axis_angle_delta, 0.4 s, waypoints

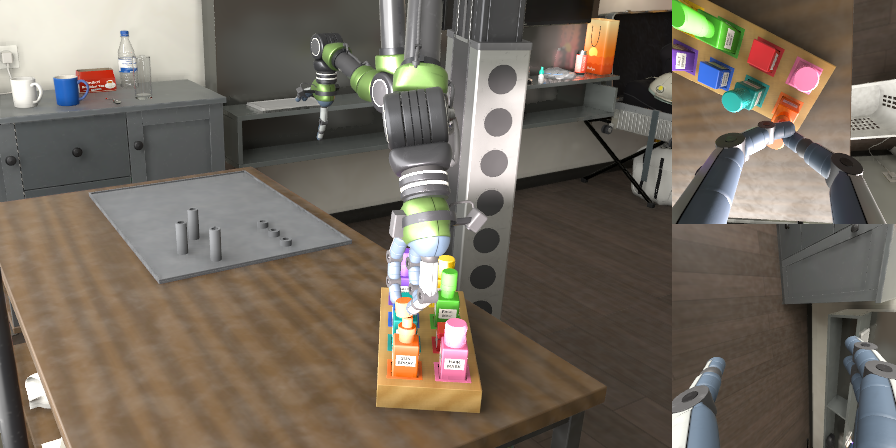R 225 -539 79, 26 -58 -77, 31 -71 63, 126, tips 0 -75 146, 12 74 147, -12 74 147. L 220 801 140, 5 -12 -99, -14 98 -12, 1, tips 0 7 143, 12 2 140, -12 -26 147. Base. Camera 431 1627 574, -12 -92 -36, -99 12 2

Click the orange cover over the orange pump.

right position: -0.1 0.0 0.0
left position: -0.6 0.4 0.0; rotation: -0.56 -0.83 0.01 8.2; gripper: 0.0; thumb: 0.0 0.3 0.2; index: 0.0 -1.0 0.4; middle: 0.0 1.2 -0.3
base: 0.0 0.0 0.0
